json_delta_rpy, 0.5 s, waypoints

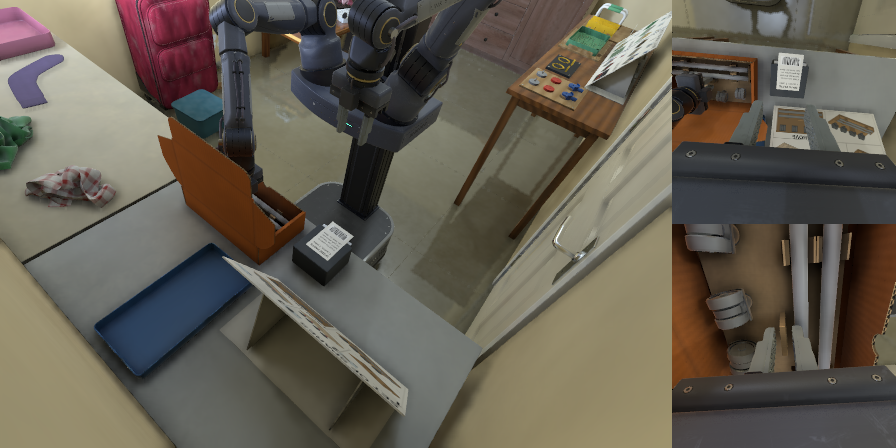R 559 0 56, 0 0 -100, -100 0 0, 18. L 461 251 403, 0 0 -100, 0 100 0, 46. Base. Camera 1028 587 868, -56 -33 -76, -63 77 13

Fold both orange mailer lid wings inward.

{"right": {"position": {"x": -17.6, "y": -37.7, "z": 100.0}, "rotation": {"roll": 4.8, "pitch": -0.1, "yaw": 0.0}, "grip": 0.25}, "left": {"position": {"x": 53.8, "y": 0.2, "z": -45.5}, "rotation": {"roll": -11.7, "pitch": -6.9, "yaw": -25.8}, "grip": 0.28}, "base": {"forward": -0.1, "left": 0.0, "turn_left": 0.0}}
